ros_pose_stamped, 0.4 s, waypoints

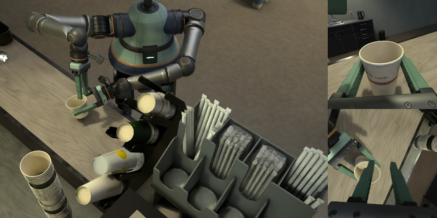R 456 -318 1256, 38 -6 -92, 80 -48 36, 32. L 429 -369 1148, 29 -95 -14, -96 -29 -1, 62. Camera 1353 -217 2258, -61 16 -78, 18 98 6
right_pose: {position: {x: 0.4561, y: -0.3181, z: 1.2556}, orientation: {x: 0.846, y: 0.496, z: 0.153, w: 0.122}}
right_gripper: {position: 0.0323}
left_pose: {position: {x: 0.4288, y: -0.3689, z: 1.1480}, orientation: {x: 0.604, y: -0.454, z: 0.530, w: 0.386}}
left_gripper: {position: 0.0625}

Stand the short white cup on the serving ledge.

right_pose: {position: {x: 0.3917, y: -0.3225, z: 1.2110}, orientation: {x: 0.944, y: 0.320, z: 0.026, w: 0.070}}
left_pose: {position: {x: 0.4289, y: -0.3688, z: 1.1480}, orientation: {x: 0.604, y: -0.453, z: 0.530, w: 0.387}}
left_gripper: {position: 0.0617}
